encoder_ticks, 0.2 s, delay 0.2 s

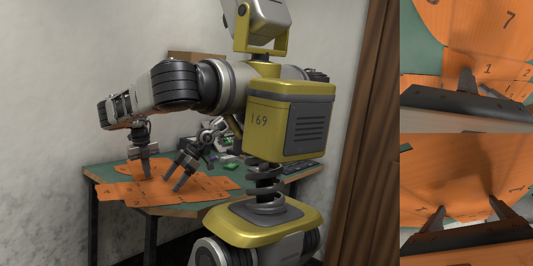R joints 85 27 -126 95 -89 17 -15, 429 -14 818, 12 57 -81, -98 20 0, 101. L joints 69 7 -86 48 -95 71 -153, 539 25 822, -4 -22 -97, -20 -95 22, 0. Torso joints 448. Base. Camera -542 572 1257, 79 -57 -21, -57 -82 8
3012,2357,615,3130,1033,2243,1883,101,2830,2132,1072,2591,968,2855,302,0,448,0,0,2048

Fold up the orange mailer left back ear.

3003,2348,611,3119,1028,2242,1886,101,2882,2238,1023,2836,914,2924,471,0,447,0,0,2048
